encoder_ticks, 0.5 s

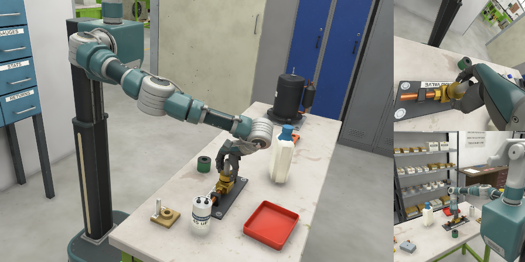R joints 79 16 -95 35 119 -100 -128, 594 -116 925, -1 -2 -100, -83 55 0, 42, tips 16 18 124, 23 75 125, 6 75 126, -10 43 56, -22 41 51. Torso joints 765. Base. Camera 853 -997 1525, -36 82 -44, 90 43 7
2943,2230,968,2442,3397,910,591,42,16,18,124,23,75,125,6,75,126,-10,43,56,-22,41,51,765,0,0,2048

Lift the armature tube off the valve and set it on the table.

2920,2498,994,2848,3408,1376,1253,52,15,13,124,24,80,125,6,80,126,-10,41,64,-21,40,57,765,0,0,2048
